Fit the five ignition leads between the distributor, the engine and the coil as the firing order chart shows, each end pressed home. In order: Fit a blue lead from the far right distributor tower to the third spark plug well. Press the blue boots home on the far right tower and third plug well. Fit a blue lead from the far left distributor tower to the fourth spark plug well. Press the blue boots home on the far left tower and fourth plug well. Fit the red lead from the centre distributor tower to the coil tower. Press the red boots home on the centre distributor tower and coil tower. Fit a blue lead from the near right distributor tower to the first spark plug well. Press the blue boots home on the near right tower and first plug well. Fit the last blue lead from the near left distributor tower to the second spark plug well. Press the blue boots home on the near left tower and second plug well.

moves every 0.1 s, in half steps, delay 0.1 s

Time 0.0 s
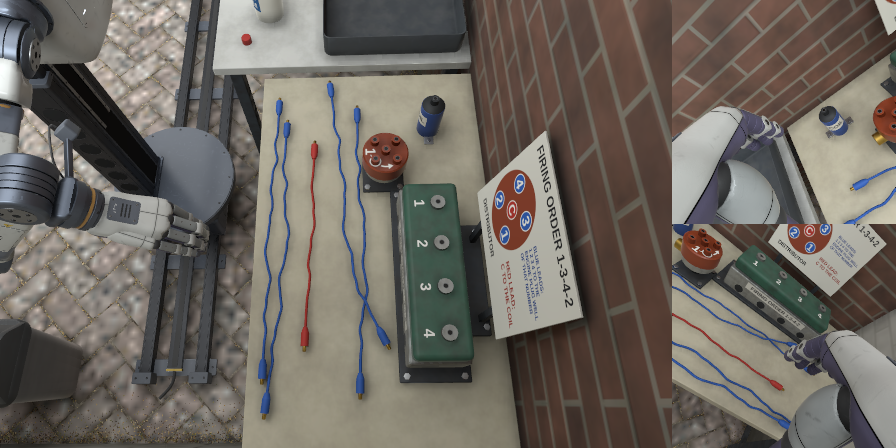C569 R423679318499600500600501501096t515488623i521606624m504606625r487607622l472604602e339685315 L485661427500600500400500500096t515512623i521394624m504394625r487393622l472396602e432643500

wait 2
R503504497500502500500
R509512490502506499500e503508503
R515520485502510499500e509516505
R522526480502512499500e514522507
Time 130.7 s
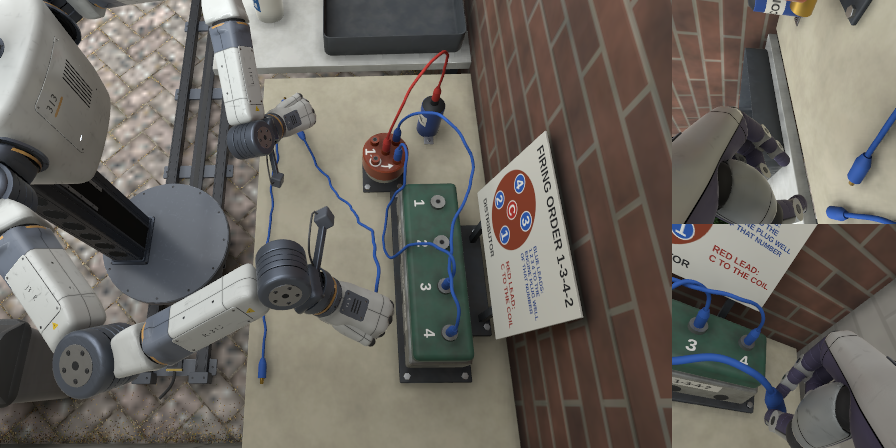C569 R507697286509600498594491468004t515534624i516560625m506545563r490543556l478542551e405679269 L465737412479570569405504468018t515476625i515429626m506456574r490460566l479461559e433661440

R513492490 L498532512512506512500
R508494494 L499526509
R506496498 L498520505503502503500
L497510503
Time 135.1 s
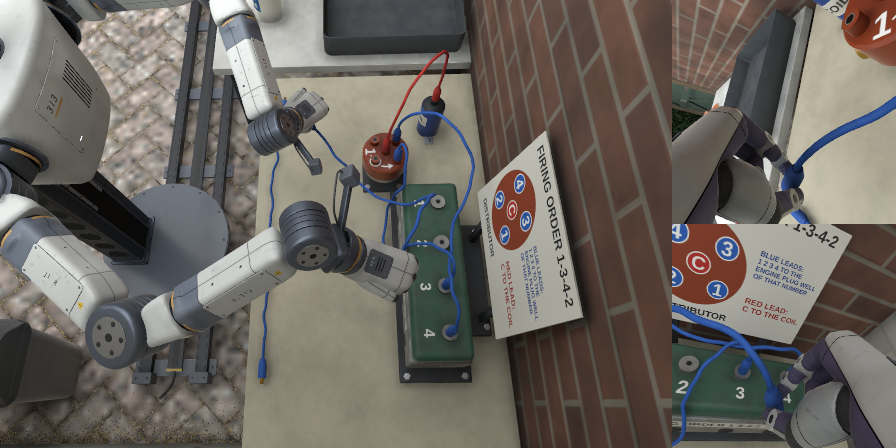C569 R518693308515597519592493462003t518534624i516560625m506545563r490543556l478542551e417679281 L475725402487594532432515428004t515468624i516442625m506456563r490459557l479459551e433661443

R534514562527504491500 L516440482470482460500e496474526
R534514562527504491500t501526489 L518442480471480462500t505472488r500498499e494474518
R535518557527506493500 L519444477471482462500
R535520557527506491500 L522446476471482460500
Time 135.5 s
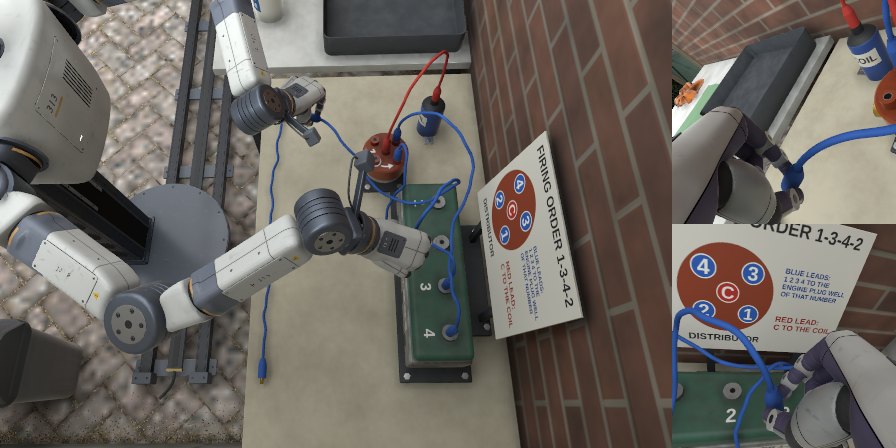C569 R525695322522591535590495457003t518534624i516560625m506545563r490543556l478542551e421683287 L479713397511599512446516417004t515468624i516442625m506455563r490457556l478458551e432656447

R535526557525506492500 L528450473471482460500
R534532555523504493500 L534456468470482460500
R534540551521504493500e512522530 L545472462470482460500
R531546548519504494500 L555498460471482460500
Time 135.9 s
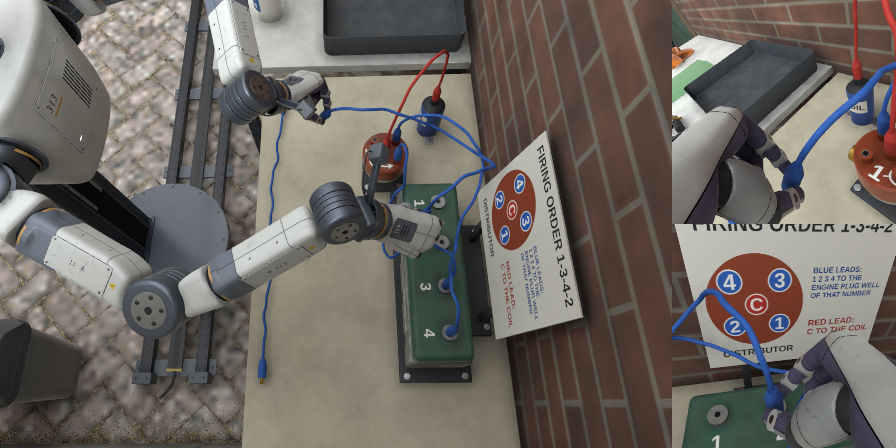C569 R533701334527582550589498454003t518534624i516560625m506545563r490543556l478542551e424688293 L487703391538592494461510408004t516468624i516442625m506455563r490457556l478458551e432656447

R526548541515504494500t500526489 L558526463474482463500
R520546533509502496500 L553550471478484468500
R514540524506502498500 L542558482484490476500e506544478
R510532518 L532556489490494487500e503534481
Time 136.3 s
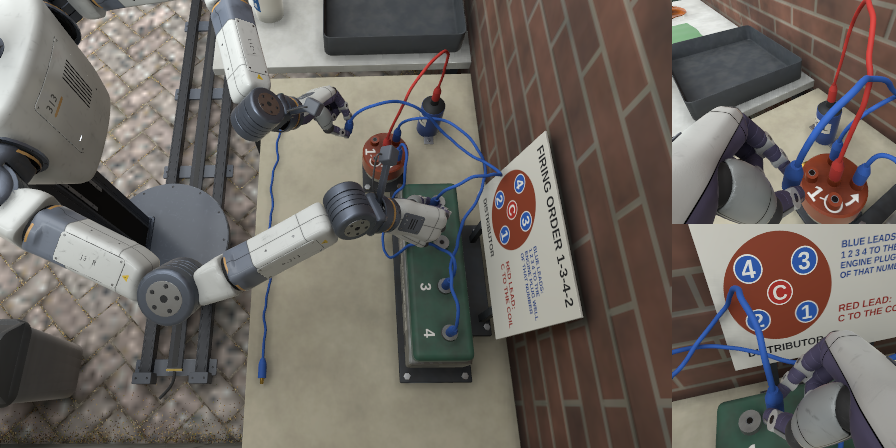C569 R538710342531577556587500452003t517534624i516560625m506545563r490543556l478542551e425693298 L499709383560579485474502403004t516468624i516442625m506455563r490457556l478458551e433664441

R507522512 L521540493
R503514507i505473487 L513528495499500498500
R502508504 L508514499
hold
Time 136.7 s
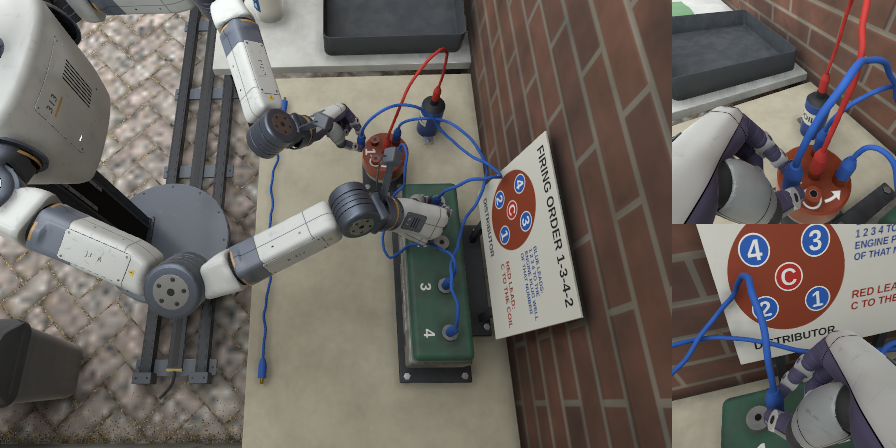C569 R539714344532576557587500451003t516534624i516560625m506545563r490543556l478542551e426695300 L503716382563576484475500403004t516468624i516442625m506455563r490457556l478458551e433668438

hold
hold
L500500500
hold
R505502507 L509504496
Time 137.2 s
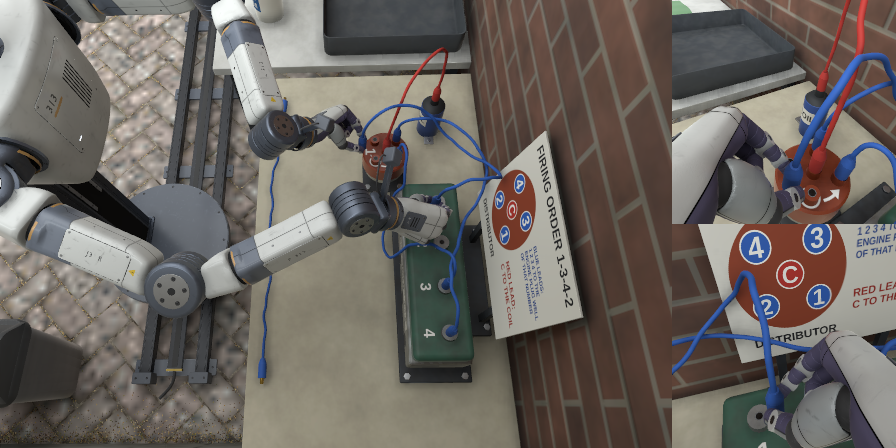C569 R539714344532576557587500451003t516534624i516560625m506545563r490543556l478542551e426694300 L503717382563576484475500403004t516468624i516442625m506455563r490457556l478458551e433668438

R511506515 L519506494499500498500e500516489
R514510524498500501500 L528512490e499530483
R514514524 L529516492499500498500e500540485
R513514521498500501500 L526516494e500534485
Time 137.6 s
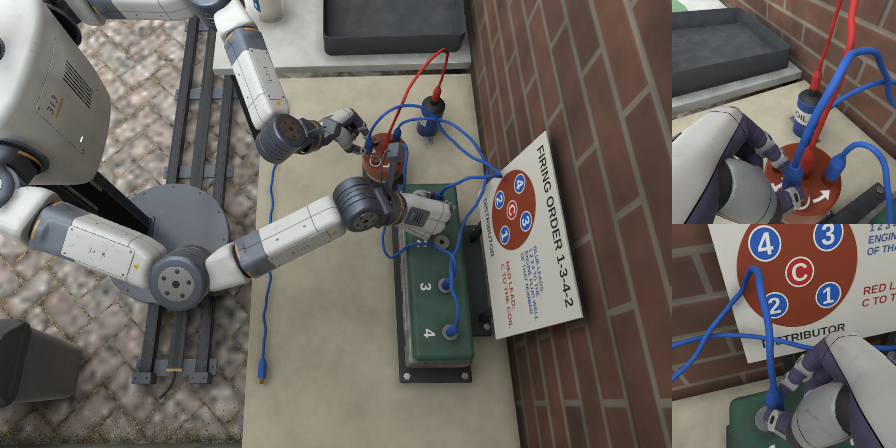C569 R541716348531577556587500451003t516534624i516560625m506545563r490543556l478542551e428694305 L508719380564575484475500403004t516468624i516442625m506455563r490457556l478458551e433673435

R509512511498500501500e502498514 L517514495501500497500e499524487
R503510507e504498509 L507510497t503473489e500516494
Rt500526489e502496504
hold
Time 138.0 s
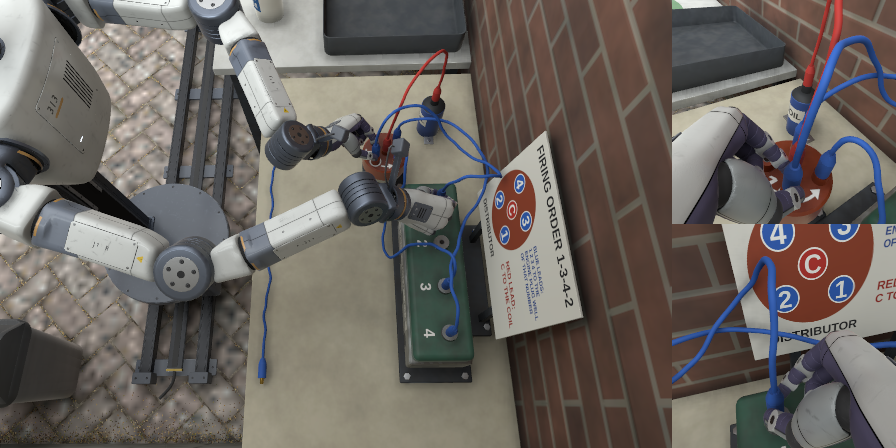C569 R543718350531577556587500451003t516534624i516560625m506545563r490543556l478542551e428693307 L511721380564575484475500403004t516468624i516442625m506455563r490457556l478458551e433677433

hold
hold
hold
hold
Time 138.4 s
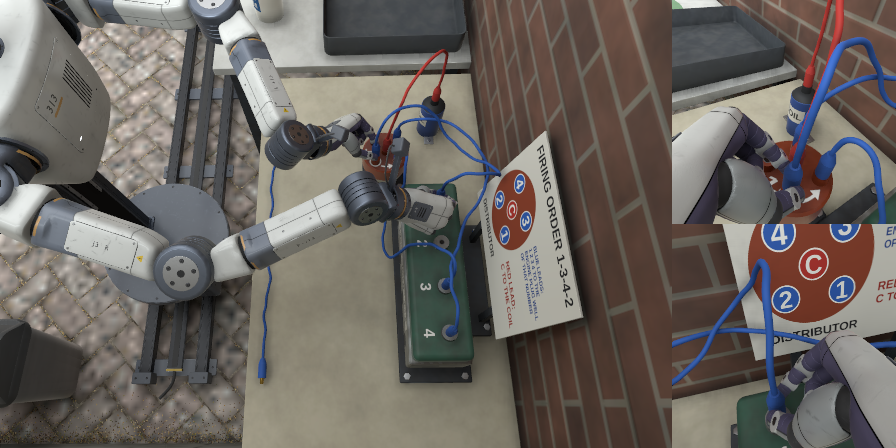C569 R543718350531577555587500451003t513534624i516560625m506545563r490543556l478542551e428694307 L510721380564575484475500403004t516468624i516442625m506455563r490457556l478458551e433677433

R500500500499500498500 L502502499501500502500
R501502502497500497500 L502504499502500504500e498510496
L502506499502500504500e500516494
R501504502t504526489 L500506500e499520498
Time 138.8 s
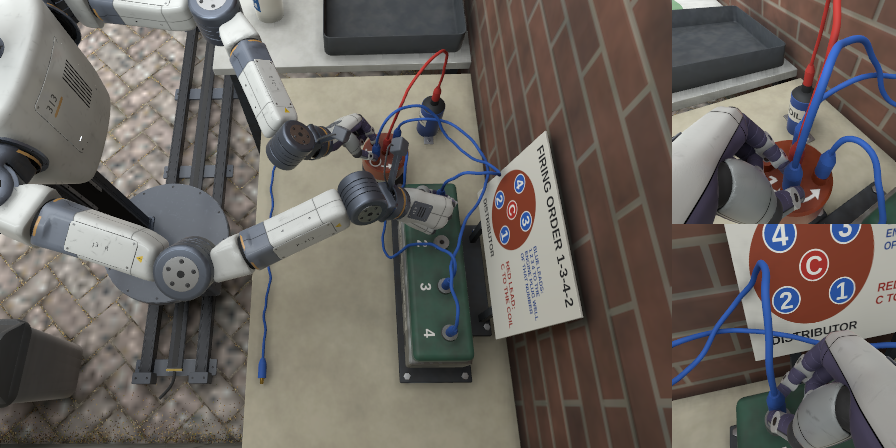C569 R543718350532578554587498451003t513534624i516560625m506545563r490543556l478542551e428694307 L511722380563576484475501403004t516468624i516442625m506455563r490457556l478458551e433678433

R500506500 L500508500e499520498
R500510500 L500510500e498520501
R500512500 L500510500e498518501
R500512500 L500508500e500512500
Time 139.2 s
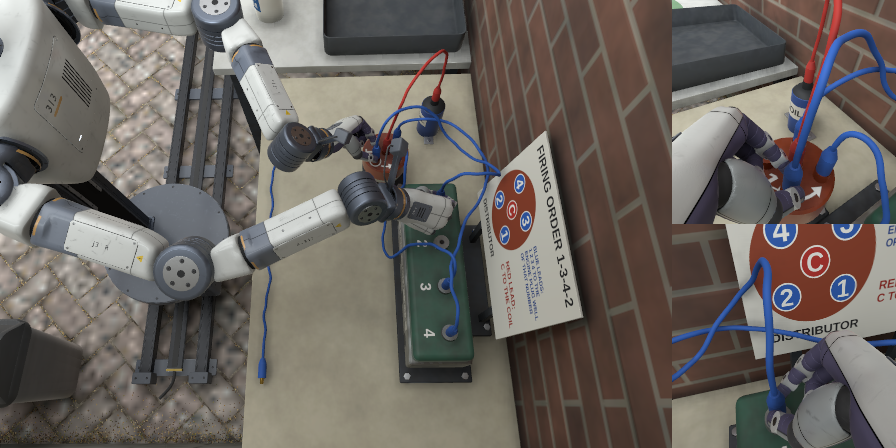C569 R543720350532578554587498451003t514534624i516559625m506545563r490543556l478542551e428694308 L511723380563576485475501403004t516468624i516442625m506455563r490457556l478458551e433682433

R500512500t505526489 L499510498e499512498
R501514497 L501510497
L503510497t502473489
R502512499
